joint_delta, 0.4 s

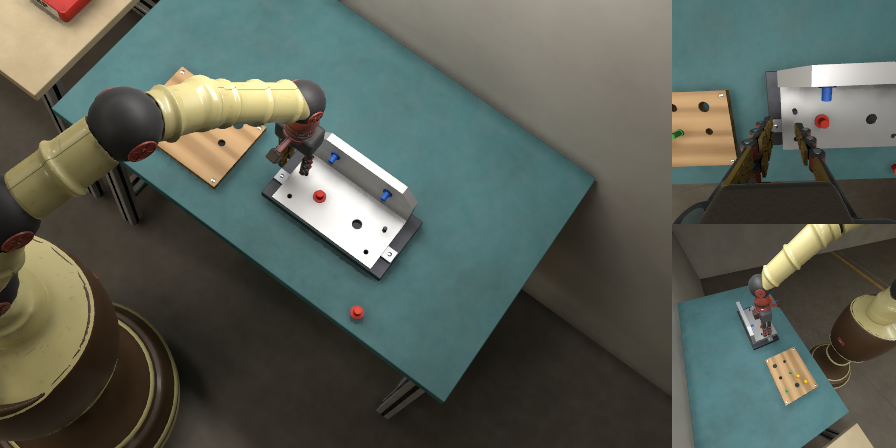R joints 18 26 35 72 0 47 -21, 650 -204 110, 0 0 -100, 4 -100 0, 34. Torso joints 254. Base. Camera 24 -599 1783, 32 13 -94, 62 -78 10

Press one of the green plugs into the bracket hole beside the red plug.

R388468513537503482609500 B500500500
